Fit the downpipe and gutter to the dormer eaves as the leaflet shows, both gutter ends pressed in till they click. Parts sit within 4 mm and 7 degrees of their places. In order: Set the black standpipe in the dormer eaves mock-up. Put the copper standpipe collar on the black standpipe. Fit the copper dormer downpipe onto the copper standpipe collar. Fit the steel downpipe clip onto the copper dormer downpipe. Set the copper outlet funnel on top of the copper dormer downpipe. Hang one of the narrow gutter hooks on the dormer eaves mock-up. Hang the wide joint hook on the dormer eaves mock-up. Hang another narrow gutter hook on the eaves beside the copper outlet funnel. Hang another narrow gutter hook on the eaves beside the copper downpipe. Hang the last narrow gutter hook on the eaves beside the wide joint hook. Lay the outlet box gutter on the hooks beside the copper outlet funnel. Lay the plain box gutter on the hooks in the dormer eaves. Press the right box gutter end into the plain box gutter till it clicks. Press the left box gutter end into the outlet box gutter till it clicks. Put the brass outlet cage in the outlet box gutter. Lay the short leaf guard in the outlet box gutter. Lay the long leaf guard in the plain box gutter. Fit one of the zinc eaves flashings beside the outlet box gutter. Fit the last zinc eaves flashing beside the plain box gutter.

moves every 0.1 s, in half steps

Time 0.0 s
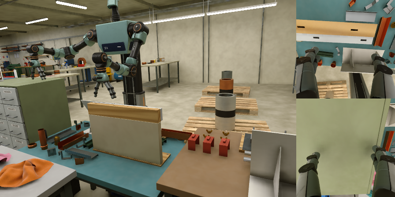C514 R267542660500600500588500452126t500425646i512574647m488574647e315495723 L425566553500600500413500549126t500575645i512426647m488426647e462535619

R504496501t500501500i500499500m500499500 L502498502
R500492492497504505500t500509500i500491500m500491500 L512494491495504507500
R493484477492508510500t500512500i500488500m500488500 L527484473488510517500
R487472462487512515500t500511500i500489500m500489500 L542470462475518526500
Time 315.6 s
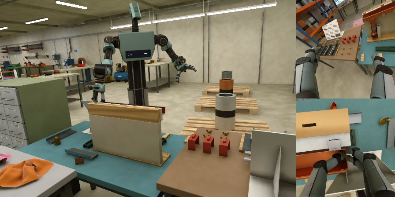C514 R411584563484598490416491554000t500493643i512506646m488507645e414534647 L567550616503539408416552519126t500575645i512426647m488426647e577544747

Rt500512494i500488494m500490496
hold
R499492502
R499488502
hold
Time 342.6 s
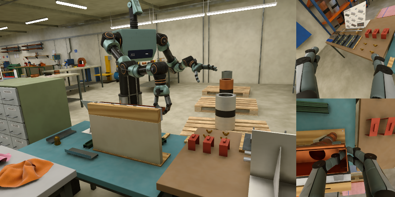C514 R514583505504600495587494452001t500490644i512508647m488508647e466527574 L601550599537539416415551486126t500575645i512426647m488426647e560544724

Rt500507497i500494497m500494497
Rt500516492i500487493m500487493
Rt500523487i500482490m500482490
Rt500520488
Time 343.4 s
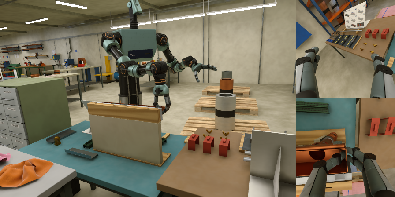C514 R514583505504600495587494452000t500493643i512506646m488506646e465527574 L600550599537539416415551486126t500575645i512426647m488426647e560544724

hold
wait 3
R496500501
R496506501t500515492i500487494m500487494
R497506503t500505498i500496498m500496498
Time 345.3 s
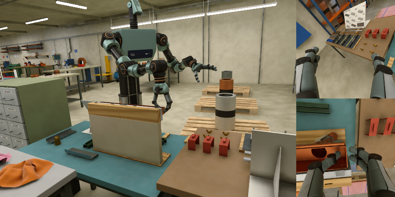C514 R514581505504600495587494452019t500480646i512516646m488516646e465527574 L600550599537539416415551486126t500575645i512426647m488426647e560544724

R498442504t500502500
R497454503
R497470503
R496486501
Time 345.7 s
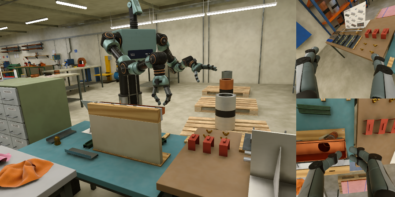C514 R514570506504600494587494452016t500482646i512516646m488516646e466526573 L600550599537539416415551486126t500575645i512426647m488426647e560544724

R498494501
hold
hold
hold
R479488491498504501500t500492500i500509501m500509501
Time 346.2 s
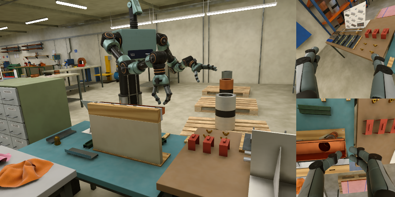C514 R514570506504600495587494452016t500482646i512516646m488516646e466526573 L600550599537539416415551486126t500575645i512426647m488426647e560544724

R457478481494510502500t500483500i500517501m500517501
R431470469491516505500t500482499i500519500m500518500
R412468465491522505500t500487500i500513500m500513500
R394472462492526507500
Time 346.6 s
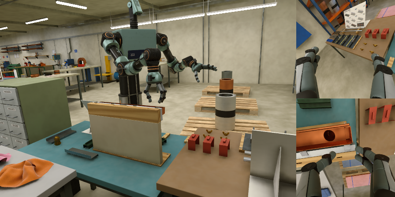C514 R504565501501600490583494445047t500467646i512532647m488531647e460528571 L600550599537539416415551486126t500575645i512426647m488426647e561544724

R383486469494526505500t500498500
R381504478497524505500
R383516487498522504500
R384528494501522504500
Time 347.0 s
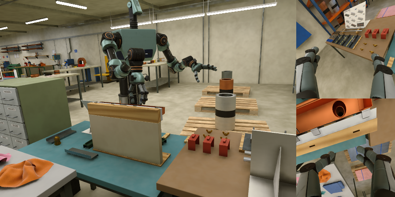C514 R478565494495599487571494430054t500463646i512535647m488535647e445533568 L600550599537539416415551486126t500575645i512426647m488426647e561544724

R387534500503520503500
R383540506505520503500
R383544511505518503500
R385544517505518503500
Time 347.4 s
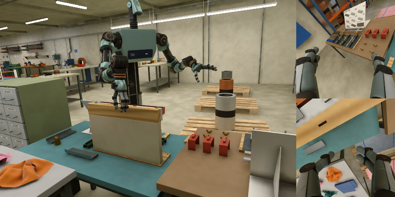C514 R454573495491599491560498420054t500463646i512535647m488535647e426537570 L600550599537539416415551486126t500575645i512426647m488426647e561544724

R386542521507518505500
R386540524505520506500
R386540530505520506500
R388538533504522507500
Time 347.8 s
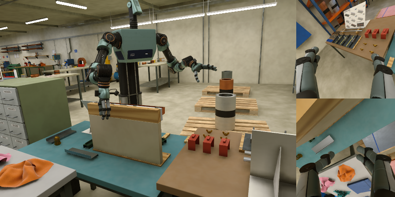C514 R433581499487599495550503414054t500463646i512535647m488535647e406537574 L600549599537539416415552486126t500575645i512426647m488426647e561544724

R390536534504522510500
R389534540504524510500
R390534544502526511500
R392534546499526514500
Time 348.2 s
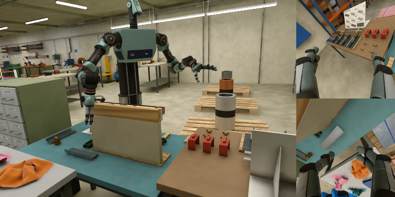C514 R407590507479598501532508406054t500463646i512535647m488535647e388533580 L600549599537539416415552486126t500575645i512426647m488426647e560544724

R394538549499528517500
R398540553499528517500
R401546557496530517500
R408550558496528517500
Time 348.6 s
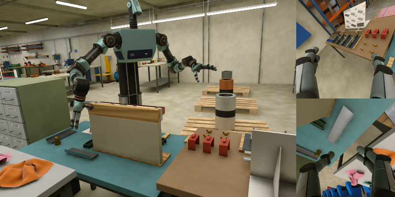C514 R386599518468595505512509401054t500463646i512535647m488535647e375527587 L600549599537539416415552486126t500575645i512426647m488426647e560544723

R409556563496528517500
R416556565496526514500
R417558569495526512500
R421556574496524511500
